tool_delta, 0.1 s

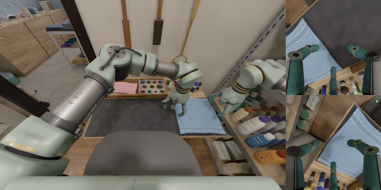R 446 468 310, 0 100 0, -100 0 -8, 82, tips 0 -49 147, 43 24 146, -43 25 147. L 181 469 312, 0 100 0, -100 0 6, 82, tips 0 49 146, 43 -25 146, -42 -24 147. Base. Head 0 49. Camera 540, 0 75 66, 100 0 0

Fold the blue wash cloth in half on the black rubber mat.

R504486509500500505501t500500500i501501500m500500500 L502491507501500495501t500500500i500500500m499499500 B500500500
